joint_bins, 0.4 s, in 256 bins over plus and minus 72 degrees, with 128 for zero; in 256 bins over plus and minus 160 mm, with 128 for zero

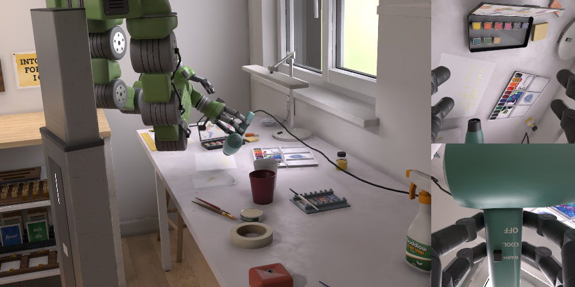R joints -55 13 22 77 69 136 75, 506 44 152, 63 -55 -55, 27 82 -51, 29, tips 18 -22 146, 18 23 146, -18 23 146, -18 -22 146. L joints 37 -4 62 70 149 151 -89, 517 381 208, 43 -27 -86, 89 -3 45, 109, tips 19 63 147, 18 -62 147, -18 -63 146, -18 63 147. Torso joints 652. Base. Camera -527 -1574 649, 48 84 -27, 86 -51 -5

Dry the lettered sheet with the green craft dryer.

128 131 127 125 129 127 130 29 128 128 128 128 128 128 127 128 128 128 128 128 128 128 128 128 128 128 128 220 128 128 128 128 128 128 128 128 128 128 128 128 128 128 128 128
